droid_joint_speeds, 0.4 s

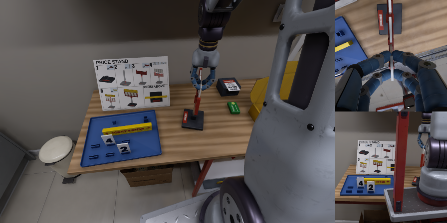R joints 13 18 116 -1 47 105, 656 -104 1124, -1 -1 -100, -46 -89 1, 0, tips 18 -6 146, 18 8 146, -18 9 145, -18 -6 145. Torso joints 534. Base. Head -17 47. Camera 213 167 1505, 65 -19 -73, -29 -96 0

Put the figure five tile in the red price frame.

[-0.01, 0.13, 0.09, 0.00, -0.22, 0.01, 1.00, 0.000, 0.000, 0.000, 0.000, 0.000, 0.000, 0.000, 0.000, 0.000, 0.000, 0.000, 0.000, 0.000, 0.000, 0.000, 0.000, 0.00, 0.00]
